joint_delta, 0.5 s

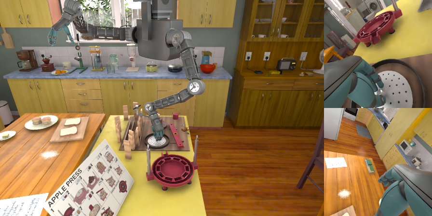R joints 92 43 -63 97 -115 94 -133, 602 -198 1525, 0 0 -100, 100 0 0, 96, tips 15 -12 123, 21 106 124, 4 106 125, -13 107 122. L joints 10 38 -72 97 -1 -94 144, 280 247 892, 0 0 -100, -27 -96 0, 15, tips 15 -33 125, 23 -63 125, 6 -63 125, -10 -40 66. Torso joints 738. Base. Camera 1124 1054 1692, -67 -60 -44, -67 74 0

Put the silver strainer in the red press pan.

L500500500500500500500485t500488498i500508499m500506499r500500498 B500500500
